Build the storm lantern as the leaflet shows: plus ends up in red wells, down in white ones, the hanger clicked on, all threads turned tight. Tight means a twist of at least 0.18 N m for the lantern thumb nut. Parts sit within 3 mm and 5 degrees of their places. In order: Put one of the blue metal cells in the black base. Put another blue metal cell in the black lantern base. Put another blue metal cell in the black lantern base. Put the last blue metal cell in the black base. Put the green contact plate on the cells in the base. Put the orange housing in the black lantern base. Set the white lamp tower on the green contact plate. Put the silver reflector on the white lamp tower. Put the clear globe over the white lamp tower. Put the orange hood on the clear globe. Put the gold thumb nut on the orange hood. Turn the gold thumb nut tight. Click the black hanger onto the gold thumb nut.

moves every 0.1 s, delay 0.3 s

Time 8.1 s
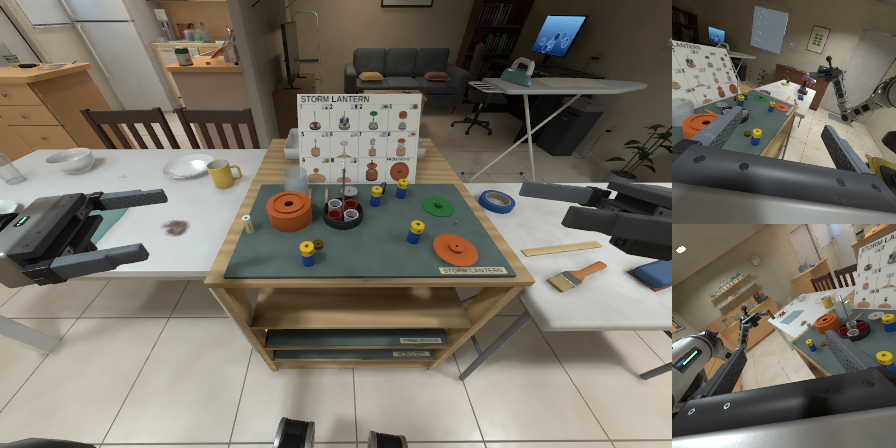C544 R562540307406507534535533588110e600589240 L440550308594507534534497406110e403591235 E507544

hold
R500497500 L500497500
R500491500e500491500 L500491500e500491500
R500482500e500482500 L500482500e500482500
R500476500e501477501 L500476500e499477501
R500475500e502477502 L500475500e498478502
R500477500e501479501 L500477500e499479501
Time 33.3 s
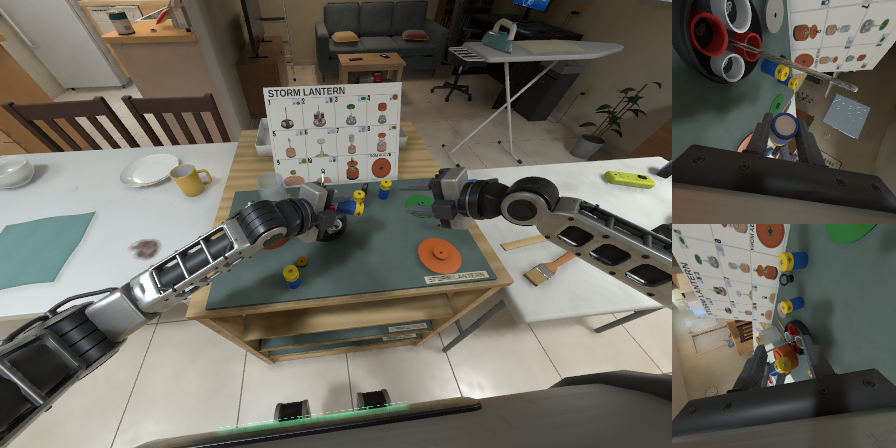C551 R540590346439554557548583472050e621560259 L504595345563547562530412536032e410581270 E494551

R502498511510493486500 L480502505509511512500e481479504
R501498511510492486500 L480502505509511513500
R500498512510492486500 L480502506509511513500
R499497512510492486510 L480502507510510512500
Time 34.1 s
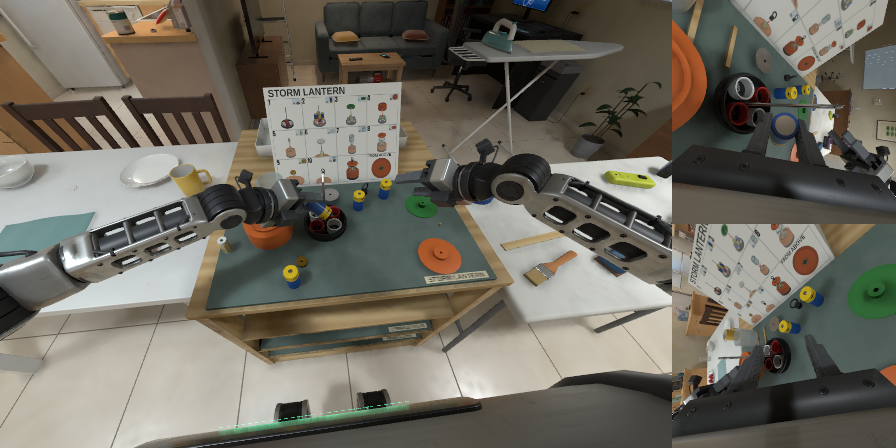C551 R542588355449560562581558511060e618561267 L486598349562554557567426496032e395562274 E494551

R499497512510492486500 L486502508509510512500
R500496511510492486500 L489502508509510513500
R501495510510493487500 L493502509509511513500
R501496508508494489500 L496502509510511513500
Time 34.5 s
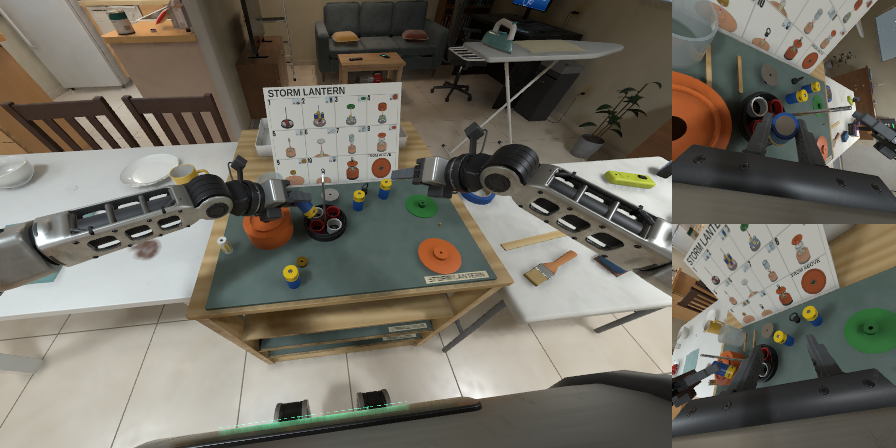C551 R541586361455560566589536528060e615561272 L479598353561558554578442475032e392553276 E494551

R501496506506496492500 L499502509510511513500
R501498504503497496500 L503503510509510512500
R500499502501499498500e498503500 L508502511509510512500
R500499500501500499500 L512503511509511513500
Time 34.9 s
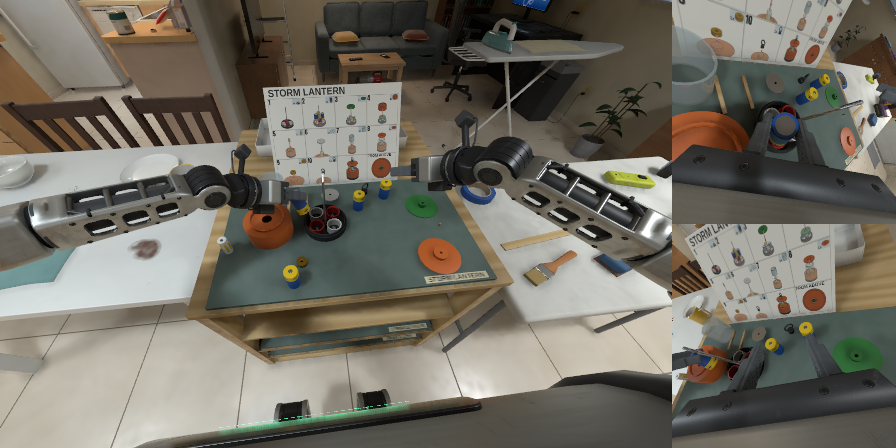C551 R542585364459559569590517540060e614561275 L477600357557562553581463455032e394548280 E494551

L515503512509511513500
L516505510509509511500
L514506508508508510500
R500500500 L511509505505506507500
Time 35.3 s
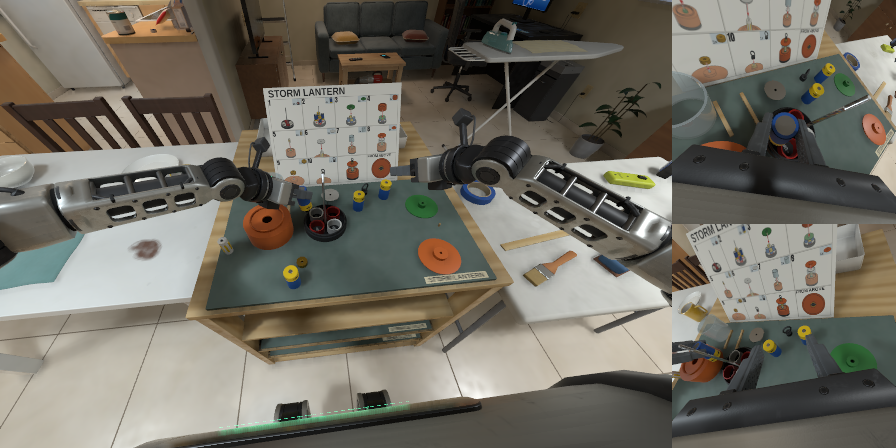C551 R542585365459559570590514541060e614561275 L482602362554566553577486438032e400546287 E494551

L508511502503503504500
L505510499
R500500500 L502505499
L501501499
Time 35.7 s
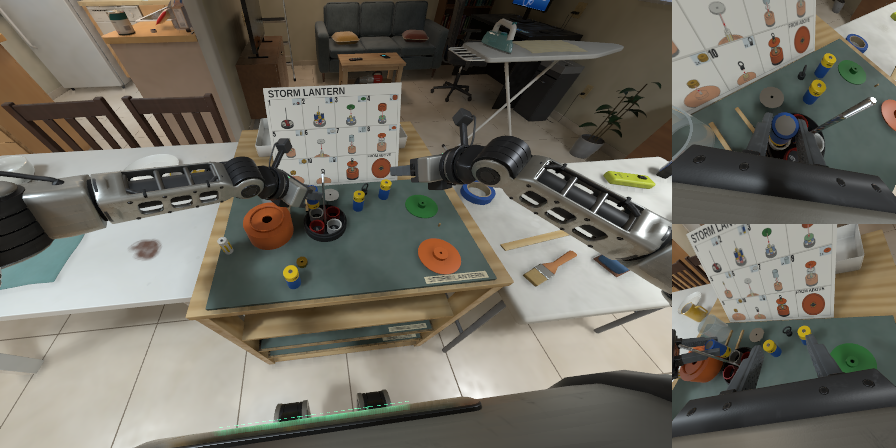C551 R542585365459559570590514541060e614562275 L487605364551567554572500431032e406547291 E494551

L500500499500501500500
hold
hold
hold
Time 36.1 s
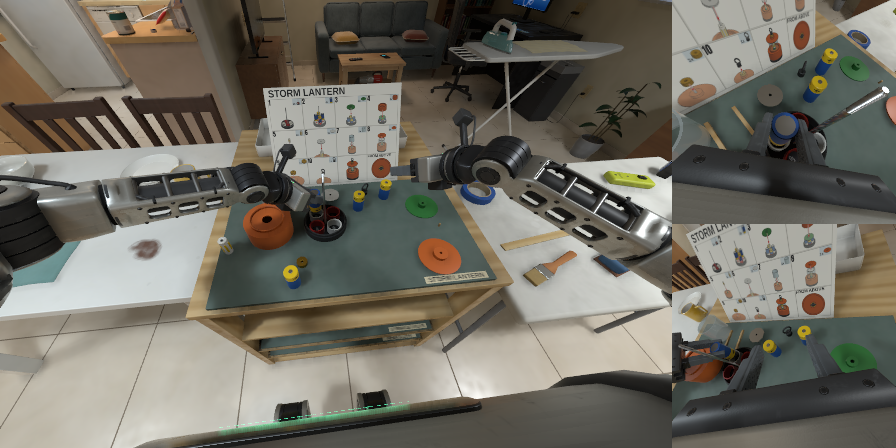C551 R542585365459559570590514541060e614562275 L488607364551567554572500431032e406548291 E494551

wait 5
R495505502 L501503498
R488510504501499499500 L502507498
R481517506502498497500 L502510498
R475523508503498496500 L500510499
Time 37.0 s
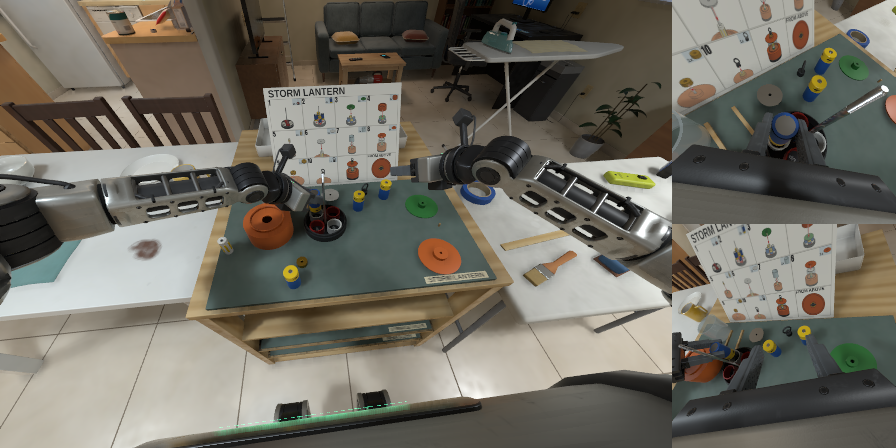C551 R541585365459559570590514541060e613562275 L488607364551567554572500431032e406549291 E494551

R471526510504498495500 L500511500501499500500
R469527510504497495500 L500511500
R470526509503497496500 L500512500
R474523508503498497500 L500511500
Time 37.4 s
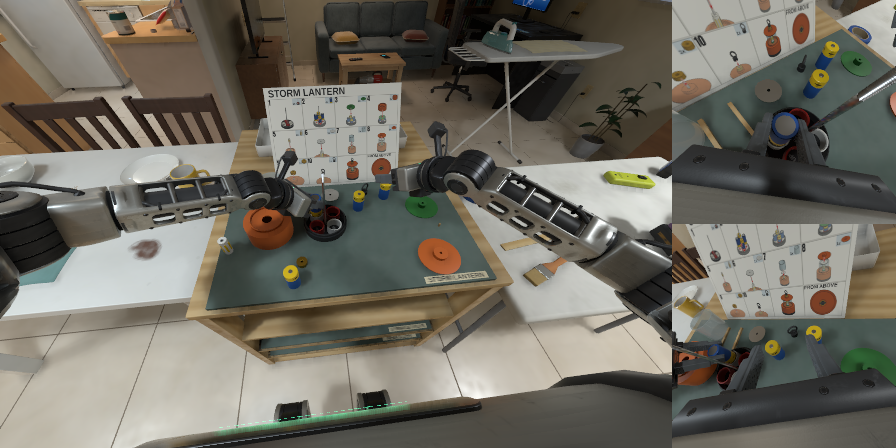C551 R531595369460558571589508544060e604570280 L488612363551567554572501431032e407552290 E494551

R481517506502499497500 L500507499e502498502
R488512503501499498500 L500503500
R494506502 L500500500
R498502501
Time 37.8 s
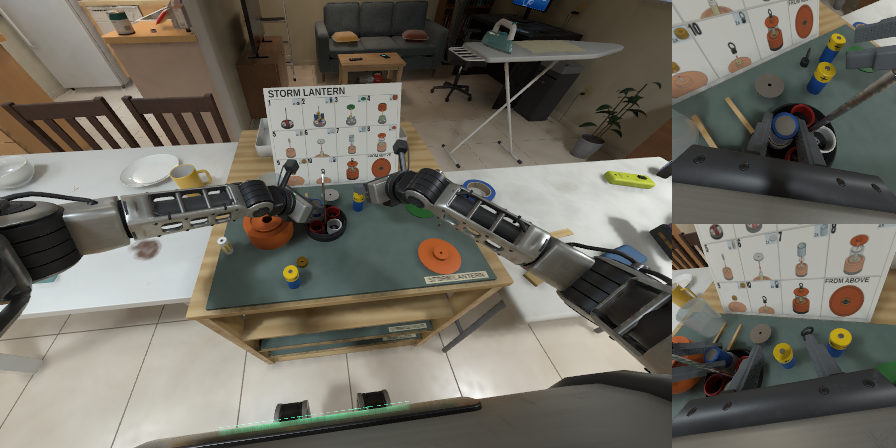C551 R519605372461558572588501548060e594577284 L488616363551566555573501431032e409553290 E494551

hold
hold
R500500500
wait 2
R499507501501500500500 L500499500500500500510
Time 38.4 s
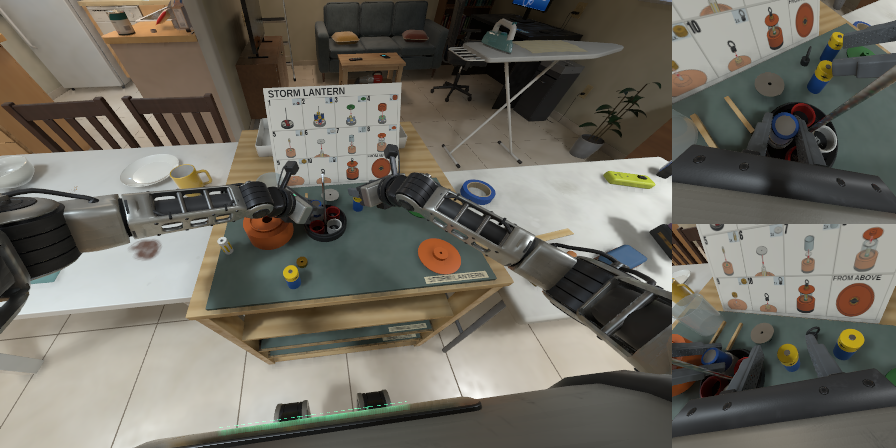C551 R518606373461557572588500548060e592578284 L488616363551566555572501431032e409553290 E494551

R498514503 L500499500500500500507
R497518504
R498518504e491508498 L500499499
R498517503 L495495496
R499514502 L491490492
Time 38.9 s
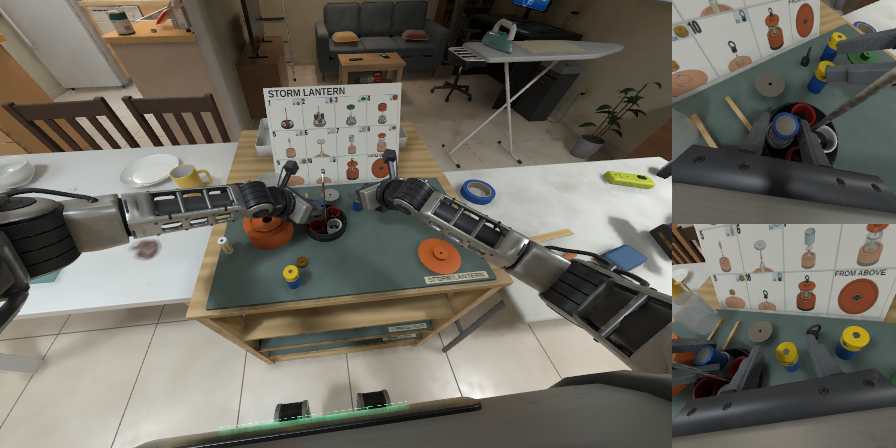C551 R517611374461557572588500548060e590579284 L488616363551566555573501431039e408553290 E494551

R500508501 L488487489
R500503500500500500460 L488487488
R500501500500500500460 L491489485500501500500
R500500500500500500460 L494491479500503499500
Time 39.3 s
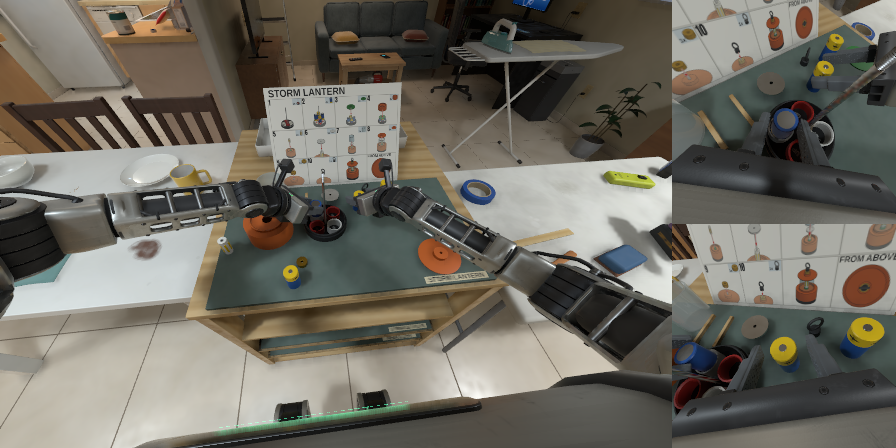C551 R517617375461557572588500548060e588581283 L485612360551566555573501431039e404551288 E494551

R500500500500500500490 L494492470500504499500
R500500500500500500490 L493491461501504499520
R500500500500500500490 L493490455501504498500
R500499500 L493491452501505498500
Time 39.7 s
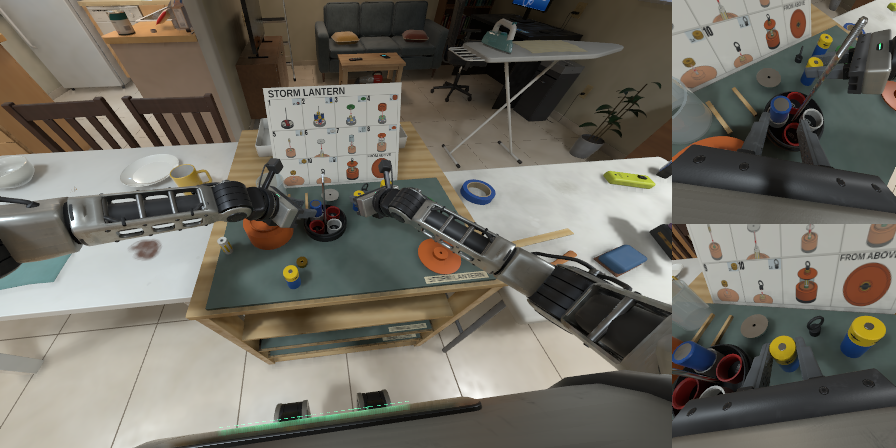C551 R516617375461557572588500548032e588581283 L481608351553566553570500429039e396549282 E494551

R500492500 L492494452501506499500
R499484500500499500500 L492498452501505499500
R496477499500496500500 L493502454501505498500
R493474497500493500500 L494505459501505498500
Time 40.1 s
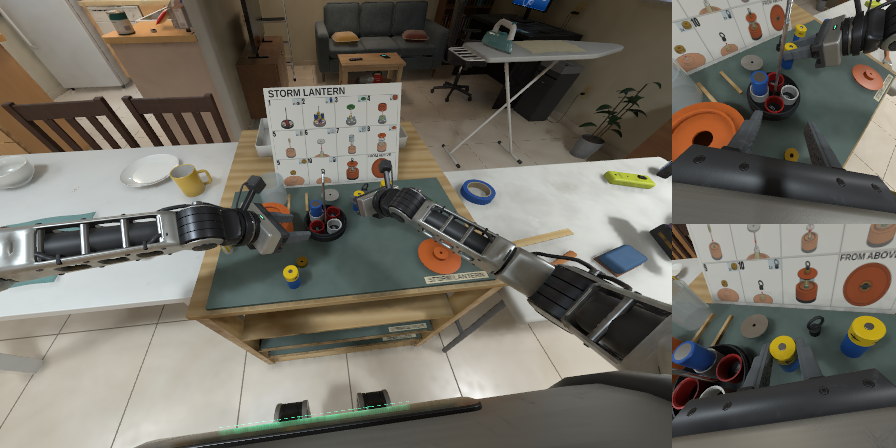C551 R517616375461557572588500548032e588581283 L478604330558564550565501424059e385548270 E494551

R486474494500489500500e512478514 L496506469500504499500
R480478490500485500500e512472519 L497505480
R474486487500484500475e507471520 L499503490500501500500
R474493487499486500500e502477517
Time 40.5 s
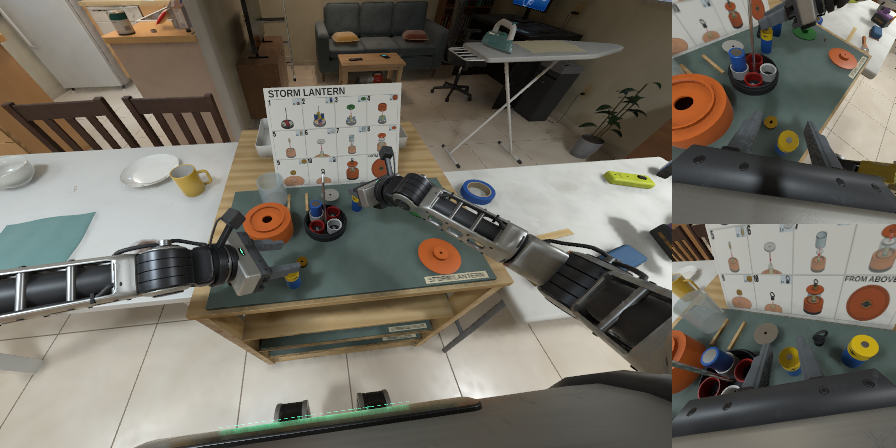C551 R513605374454557568582499557025e592574288 L475605313563562547560500420059e379549258 E494551

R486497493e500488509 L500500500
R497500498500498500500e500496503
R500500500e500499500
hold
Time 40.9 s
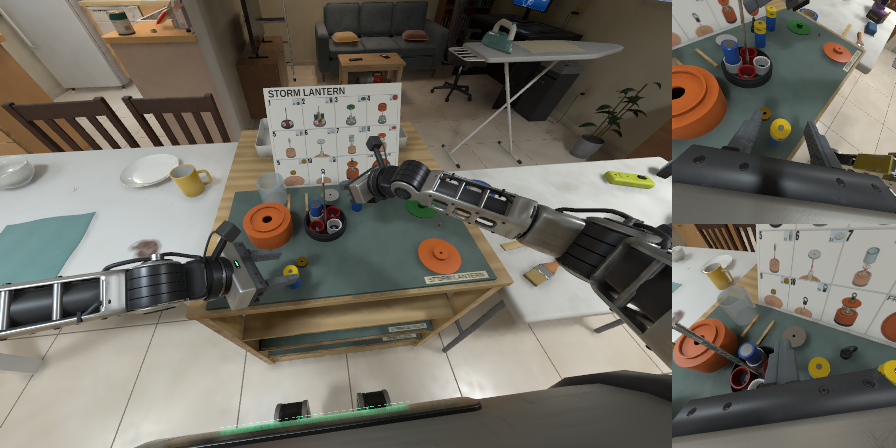C551 R504601369442557558571499571000e594565294 L475606310563562547559501419059e378549256 E494551

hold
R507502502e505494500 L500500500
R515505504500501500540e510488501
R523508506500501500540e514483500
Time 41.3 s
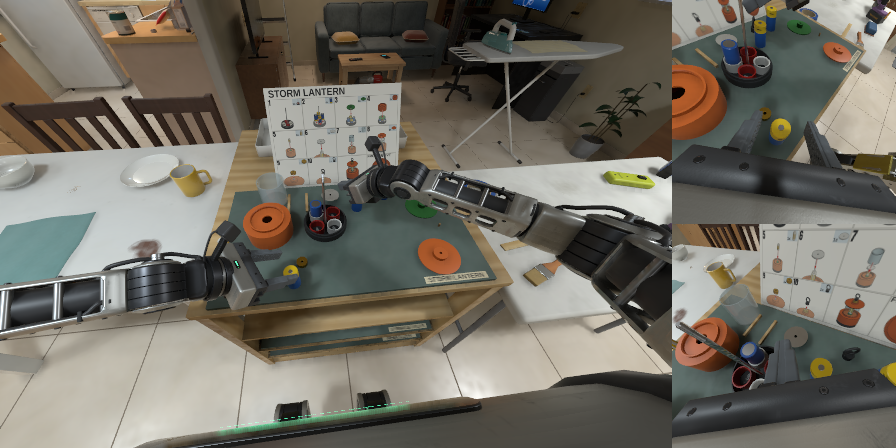C551 R504601369442557558570499571000e594565294 L475606310563562547559500419059e378549256 E494551

R526510507500501500540e514482500
R523508506500501500520e511484500
R516505504500501500500e507490500
R509502502e504494500
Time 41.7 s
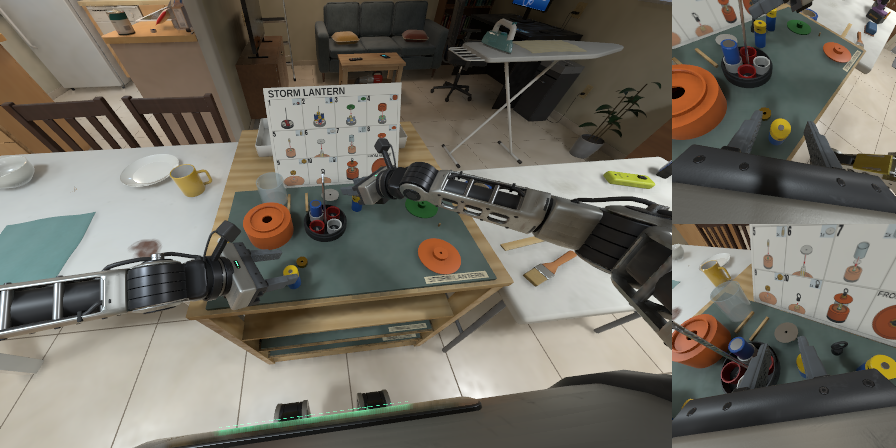C551 R513605371443557559571499570050e599559295 L475606310563562547559500419059e378549256 E494551

R504502501
hold
hold
hold
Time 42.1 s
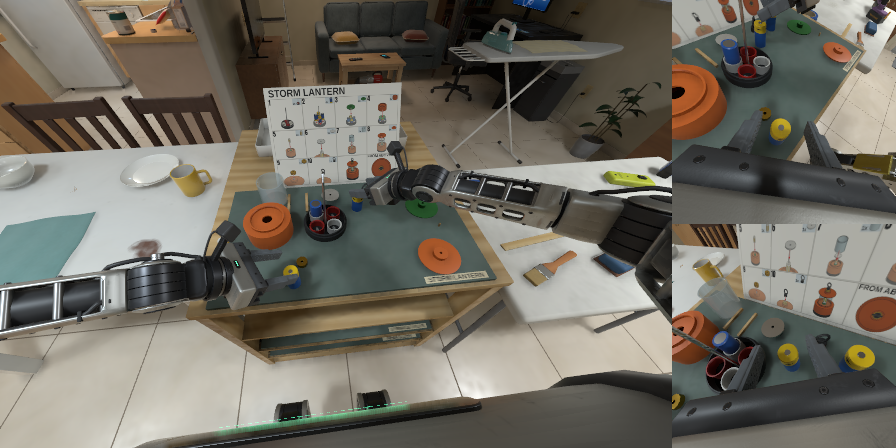C551 R517606372443557559572499569059e601556294 L475606310563562547559500419059e378549256 E494551

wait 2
R498507501
R496514503e493502505
R495518504e491503506
R497518504e491506504
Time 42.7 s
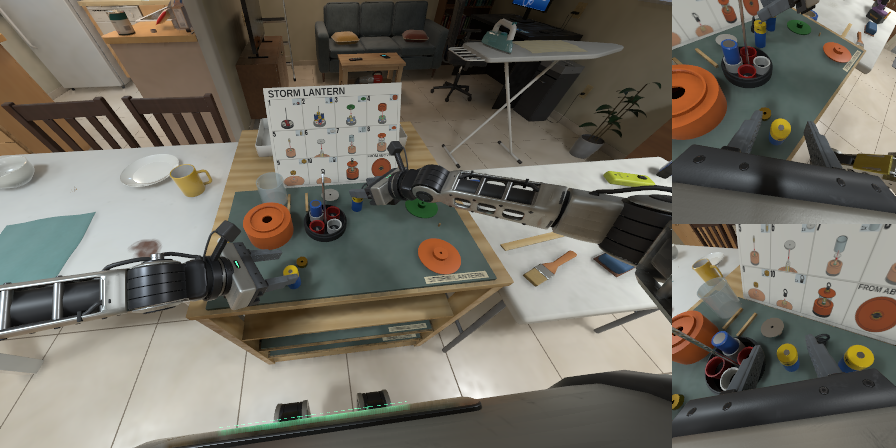C551 R517607373443557559572499570059e601556295 L475606310563562547559500419059e378549256 E494551

R497518502e492507502
R498514502e493505502
R499509501e496501502
Re499499502
